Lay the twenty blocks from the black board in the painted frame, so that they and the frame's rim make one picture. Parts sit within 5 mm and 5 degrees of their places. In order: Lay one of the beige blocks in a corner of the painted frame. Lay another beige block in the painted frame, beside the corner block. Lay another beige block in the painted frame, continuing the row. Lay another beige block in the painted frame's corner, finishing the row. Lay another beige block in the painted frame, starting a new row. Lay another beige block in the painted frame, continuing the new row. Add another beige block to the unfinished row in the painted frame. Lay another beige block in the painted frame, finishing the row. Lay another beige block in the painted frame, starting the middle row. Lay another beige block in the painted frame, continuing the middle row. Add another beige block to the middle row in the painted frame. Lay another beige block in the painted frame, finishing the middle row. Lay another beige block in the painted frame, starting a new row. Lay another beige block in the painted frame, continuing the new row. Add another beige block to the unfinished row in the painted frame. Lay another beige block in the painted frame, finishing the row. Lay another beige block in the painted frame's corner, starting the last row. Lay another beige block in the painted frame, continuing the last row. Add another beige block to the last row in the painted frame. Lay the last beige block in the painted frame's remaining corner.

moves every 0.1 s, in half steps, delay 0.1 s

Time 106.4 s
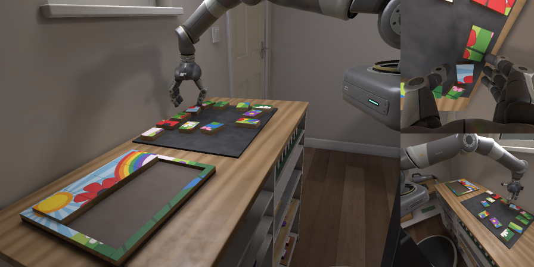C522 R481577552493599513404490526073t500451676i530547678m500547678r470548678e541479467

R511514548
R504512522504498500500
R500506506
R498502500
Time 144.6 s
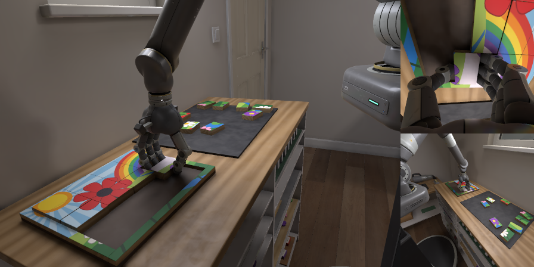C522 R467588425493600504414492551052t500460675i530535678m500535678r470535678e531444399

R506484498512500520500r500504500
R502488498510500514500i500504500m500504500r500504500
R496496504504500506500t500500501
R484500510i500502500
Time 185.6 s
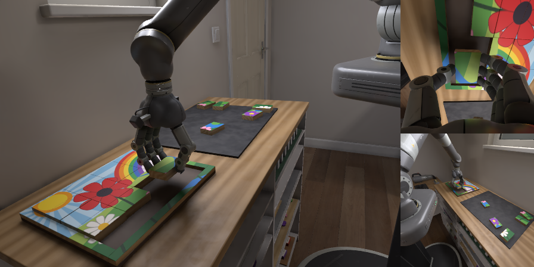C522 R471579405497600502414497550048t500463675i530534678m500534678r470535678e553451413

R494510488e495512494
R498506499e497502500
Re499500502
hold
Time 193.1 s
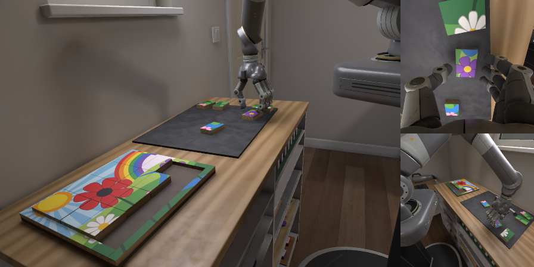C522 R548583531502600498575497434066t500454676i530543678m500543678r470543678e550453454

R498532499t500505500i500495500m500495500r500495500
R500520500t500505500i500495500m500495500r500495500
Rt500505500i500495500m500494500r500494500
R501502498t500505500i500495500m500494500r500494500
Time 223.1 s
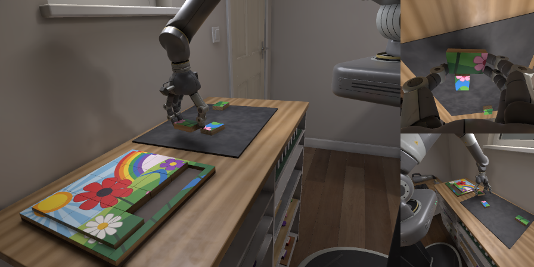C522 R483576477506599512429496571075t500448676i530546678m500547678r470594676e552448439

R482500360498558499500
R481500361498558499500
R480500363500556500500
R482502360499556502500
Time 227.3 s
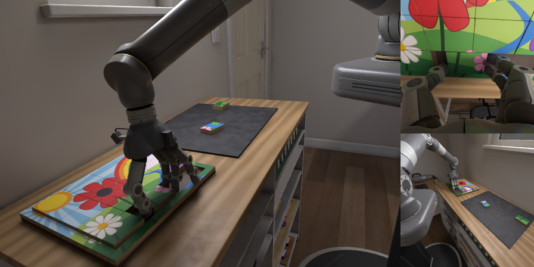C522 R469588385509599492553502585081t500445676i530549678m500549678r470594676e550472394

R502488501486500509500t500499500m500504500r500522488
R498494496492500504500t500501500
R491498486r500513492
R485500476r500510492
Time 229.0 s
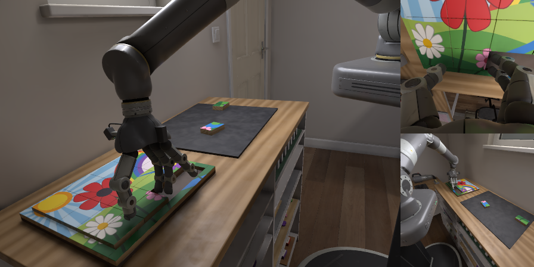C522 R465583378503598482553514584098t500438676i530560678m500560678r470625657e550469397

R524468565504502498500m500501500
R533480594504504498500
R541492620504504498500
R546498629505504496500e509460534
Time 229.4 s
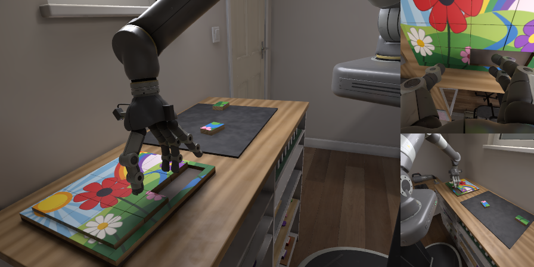C522 R469576391503599484555512583101t500437676i530561678m500561678r470625657e553459401

R545498631505506496500
R546500629507506498500
R547500632507504498500
R547498632506504495500
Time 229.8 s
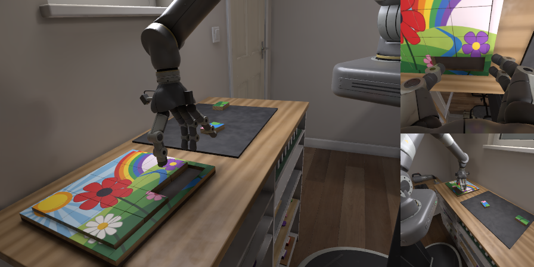C522 R480575420504599487558508581101t500436676i530561678m500561678r470625657e555450410

R545498631506506495500
R545500631507506498500
R547500632507506498500
R547500632505506496500
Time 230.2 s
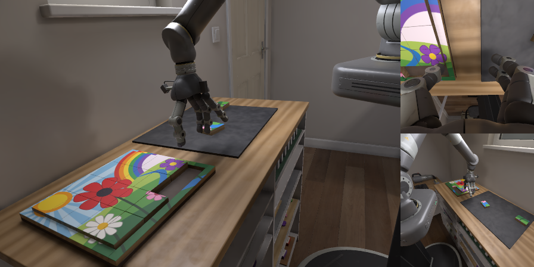C522 R490575450505599491561504579101t500436676i530561678m500561678r470625657e556445421

R544502632505504496500
R544508629507504498500
R544512622507506498500
R537514602505504496500e487518540
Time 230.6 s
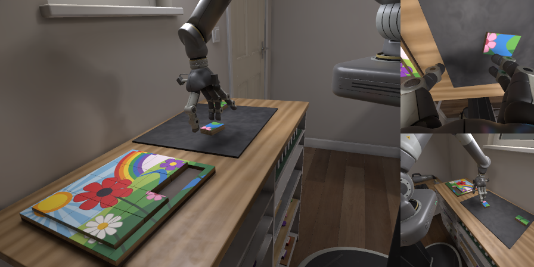C522 R500576479507600495564499577101t500436676i530561678m500561678r470625657e554445434

R527514577504504498500
R515514541
R505510516
R502508504
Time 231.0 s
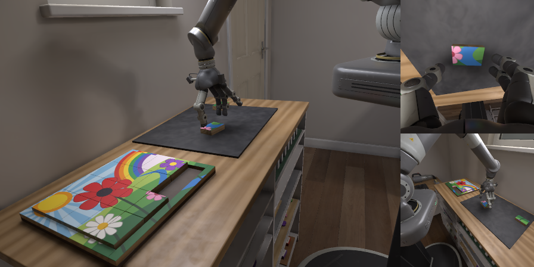C522 R506579497508600497566497575102t500436676i530561678m500561678r470625657e552448442

hold
hold
hold
R500506500t500506500i500495500m500495500
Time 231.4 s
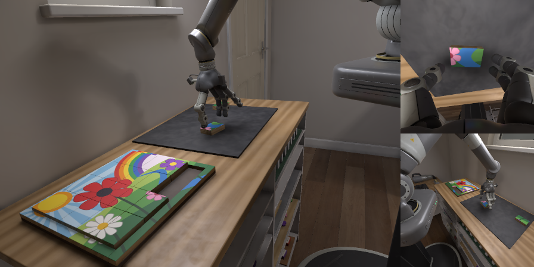C522 R506580497508600497566496575102t500436676i530561678m500561678r470625657e552448442

R500514500
R501528498501500498500
R501536498t500502500i500495500m500495500
R500532500t500501500i500495500m500495500
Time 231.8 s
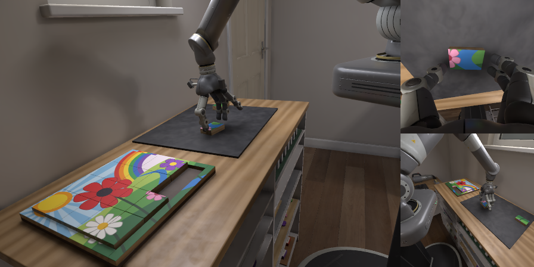C522 R507584497509600498566496575093t500441676i530557678m500557678r470625657e550451442

R500518503t500501500i500495500m500495500
R500506500t500503500i500495500m500495500
Rt500504500i500495500m500495500
Ri500495500m500495500
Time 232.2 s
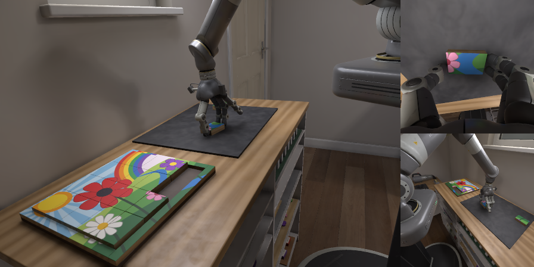C522 R507588497509600498566495575086t500442676i530551678m500552678r470625657e548453443

Rt500505500i500495500m500495500
R502500501t500505500i500495500m500495500
Rt500504500i500497500m500497500
Rt500514499i500490499m500490499r500495505
R500494500t500523497i500483497m500483497r500493506
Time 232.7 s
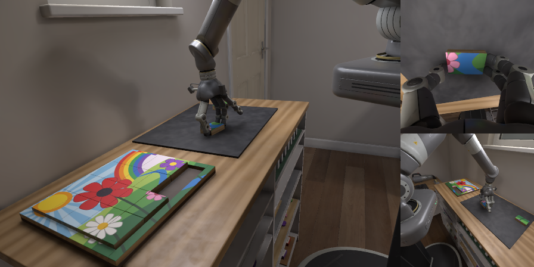C522 R507589497509600498566495575078t500445676i530547678m500547678r470625657e548453443

R500486500t500526496i500481496m500480496r500493506
R500468500t500527495i500479496m500479496r500492506
R501454496t500527496r500492506
R496450482500498500500r500492506
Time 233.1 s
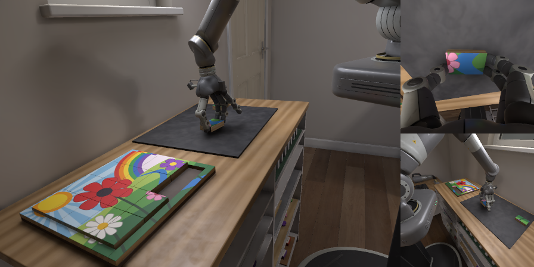C522 R506584497509600498566496575075t500447676i530545678m500546678r470615665e550451443

R490456463r500492505
R480470430500496500500r500493505
R472486400500494500500
R469496380501494498500r500496502
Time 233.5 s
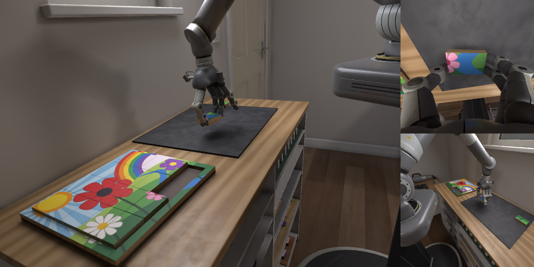C522 R503576485508600498565496576075t500447676i530545678m500546678r470607671e554445436

R467500373501494498500r500502499
R465502372498494499500r500502499
R466502371497492500500r500499500
R465500372500492500500r500500499
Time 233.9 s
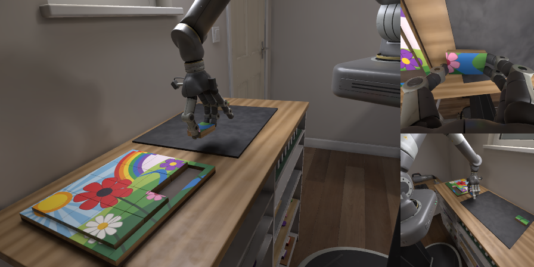C522 R496576457509600499561495579075t500447676i530545678m500546678r470607671e556445421

R465500372500494500500e507516433
R466502371499494502500
R465504372499492502500
R467508376500492500500
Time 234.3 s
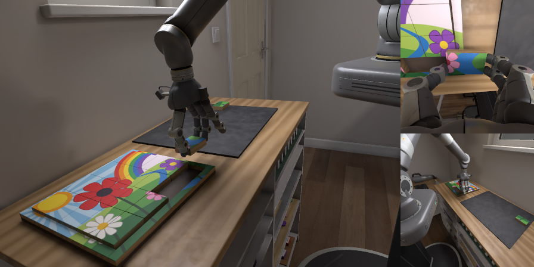C522 R488576428509600500556495582075t500447676i530545678m500546678r470601674e558448407

R470512383500494500500
R476514405497496500500
R483514435497496500500
R489512467
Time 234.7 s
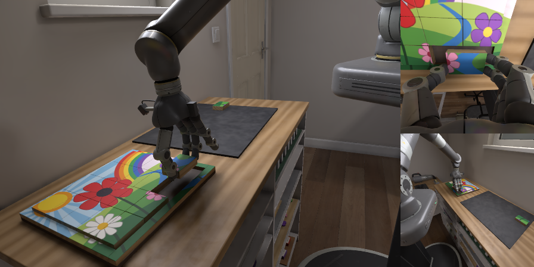C522 R482579405510600500553495585075t500447676i530545678m500546678r470601674e558455397

R497508488
R500504497
hold
hold
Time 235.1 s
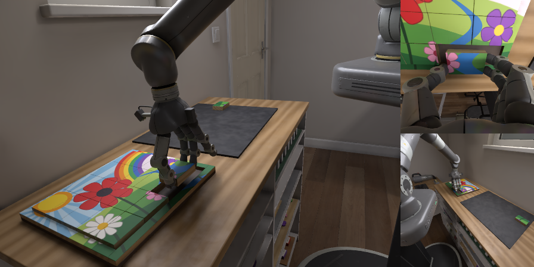C522 R481581402510600500552495585075t500447676i530545678m500546678r470601674e557458395

hold
R500506503502502501500
R500514503
R499518502500502500500
R499520502
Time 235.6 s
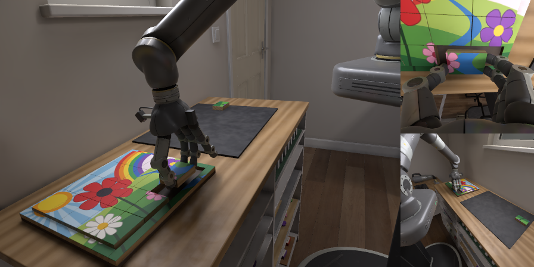C522 R481582402509600500553495585075t500447676i530545678m500546678r470601674e557458395

R498512503
R495504504
R495500504
R498502503
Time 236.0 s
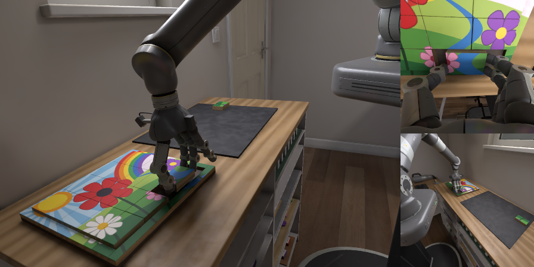C522 R480585403509600500554495584075t500447676i530545678m500546678r470601674e555460395

R500510500
R500518500
R500518500
R500510500
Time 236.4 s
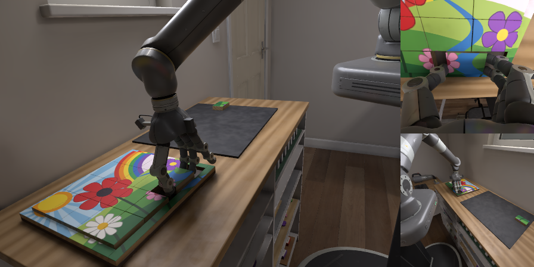C522 R480587403509600500553495584075t500447676i530545678m500546678r470601674e554462395

R500504500
hold
hold
R500500500
hold
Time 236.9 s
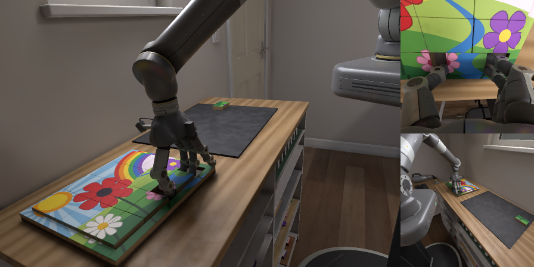C522 R480588403509600500553495584075t500447676i530545678m500546678r470601674e554463395

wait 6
R500500500499500502500t500519498i500486498m500485498r500505497
R500500503496500505500t500505500i500496500m500496500r500502499
R500498503494500505500t500499500i500501500m500501500r500501500
R500494503491502506500t500498500i500502500m500502500r500499500
R502488504486502509500t500497500i500503500m500503500
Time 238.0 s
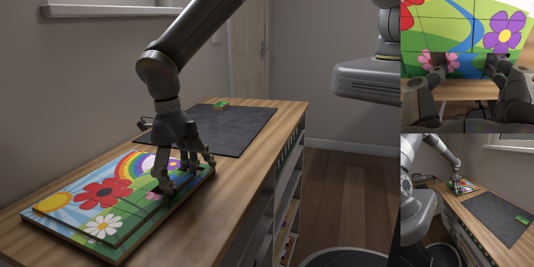C522 R480588403507600498553498585077t500446676i530546678m500547678r470602674e554461396

R502484504480500513500t500496500i500505500m500505500r500500501
R500488503486500509500t500496500i500506500m500506500r500510494
R498496496492500504500t500499500i500505500r500514490
R490502483t500501500m500502500r500523483
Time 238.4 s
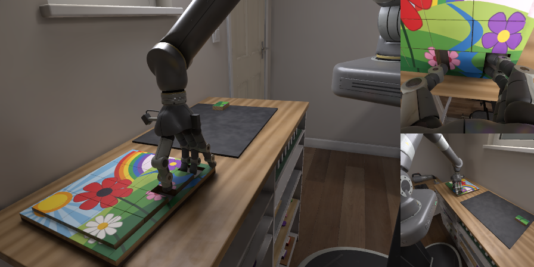C522 R480586404499599486554512584087t500442676i530552678m500552678r470602674e555454403

R486500475r500515489
R484498471r500508493
R483498473r500505496
R487500480r500505496
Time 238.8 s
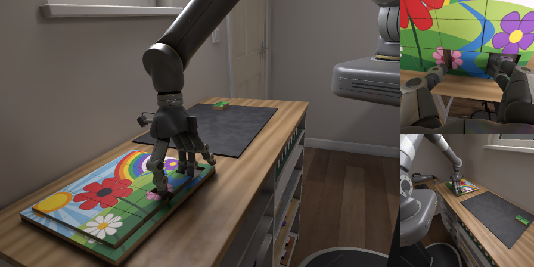C522 R477586398499599485553513583088t500443676i530554678m500554678r470619662e555456402

R493500490r500505496
R498500496r500505496
hold
hold
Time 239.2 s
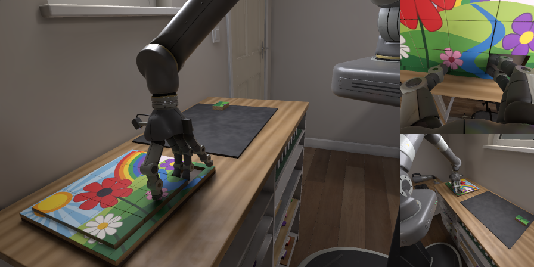C522 R475586396499599485553513583088t500443676i530554678m500554678r470622659e554457401

R500494500t500494500i500507500m500507500
R502488501
R503474502i500506500
R503462510500496500500t500497500
